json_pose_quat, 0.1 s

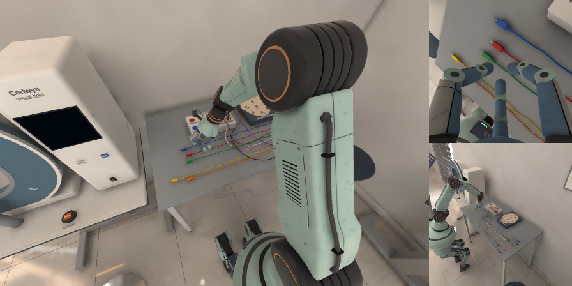R 460 93 80, 1 47 -88, 0 -88 -47, 24, tips 0 -20 147, 17 10 146, -17 10 146. Base. Head -22 52. Camera 46 182 629, 57 -23 -79, -37 -93 0
{"arm": {"position": [0.460, 0.093, 0.080], "rotation": [0.244, -0.970, 0.000, -0.006], "gripper": 0.024, "thumb": [0.000, -0.020, 0.147], "index": [0.017, 0.010, 0.146], "middle": [-0.017, 0.010, 0.146]}, "base": [0.000, 0.000, 0.000], "head": [-0.382, 0.908]}

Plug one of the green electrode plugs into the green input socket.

{"arm": {"position": [0.445, 0.102, 0.072], "rotation": [0.310, -0.951, 0.000, -0.008], "thumb": [0.000, -0.021, 0.147]}}
